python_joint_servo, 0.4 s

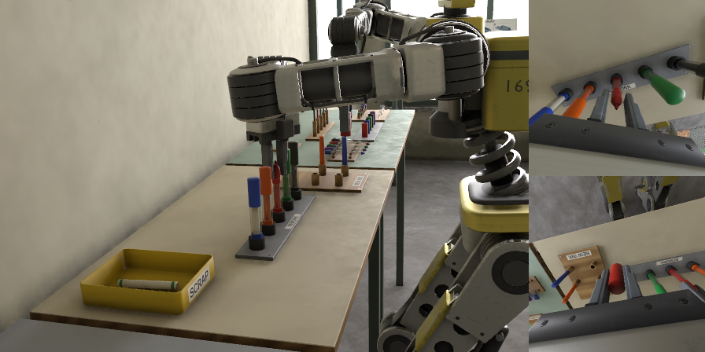R joints 104 52 -95 142 -80 87 -89, 265 -156 182, 0 -1 -100, 3 100 -1, 23. L joints 85 18 -89 102 -95 90 52, 391 13 118, 0 0 -100, -52 -85 0, 27. Torso joints 381. Base. Camera 73 1201 464, 27 -92 -28, -96 -26 -5
right.servo_j([1.820, 0.900, -1.655, 2.480, -1.388, 1.524, -1.546])
right.gripper.move(0.023)
left.servo_j([1.479, 0.317, -1.558, 1.773, -1.661, 1.575, 0.906])
left.gripper.move(0.027)
torso.move(0.381)
base.move(0.000, 0.000, 0.000)

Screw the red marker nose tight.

right.gripper.move(0.000)
left.servo_j([1.449, 0.318, -1.525, 1.774, -1.682, 1.602, 1.856])
